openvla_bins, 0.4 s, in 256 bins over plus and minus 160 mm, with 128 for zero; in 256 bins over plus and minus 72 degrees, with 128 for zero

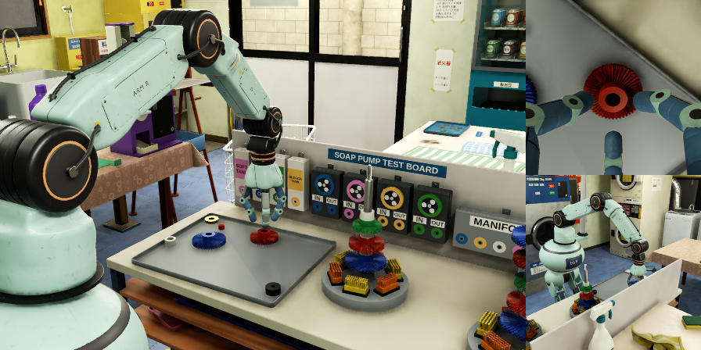R 3 109 1360, 2 95 32, 91 12 -41, 42, tips 0 -29 147, 25 15 147, -25 15 146. Base. Camera 1359, -2 -95 -33

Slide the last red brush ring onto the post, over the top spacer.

128 149 135 128 128 128 75 128 128 128 128 128 128 128 128 128 128 128 128
